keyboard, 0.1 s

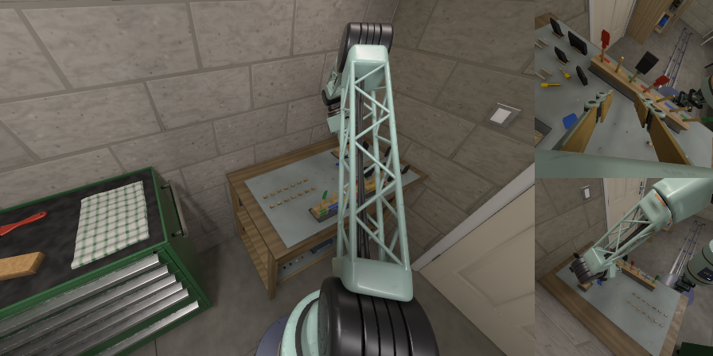R 445 681 854, 35 79 -50, -58 -23 -78, 55. Base. Camera 860, 0 70 72, 100 0 0

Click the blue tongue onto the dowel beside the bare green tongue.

> d1 f4 w13 i2 q2 j4
